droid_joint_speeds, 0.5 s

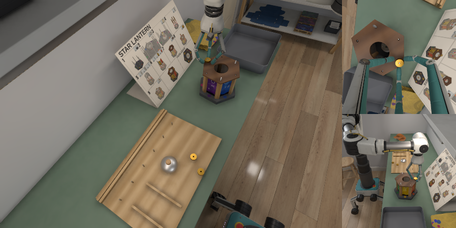R joints 79 73 -78 76 -94 89 -166, 523 -516 151, 0 0 -100, 98 -19 0, 32, tips 0 -22 200, 19 11 200, -20 11 199. Torso joints 373. Base. Camera 312 67 706, 33 -41 -85, -86 -51 -8

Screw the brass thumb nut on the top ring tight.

[0.08, 0.01, -0.10, 0.00, 0.04, -0.02, 0.71, 0.96, 0.000, 0.015, 0.000, -0.008, -0.004, -0.001, 0.015, -0.009, -0.001, -0.003, 0.000, 0.000, 0.000]
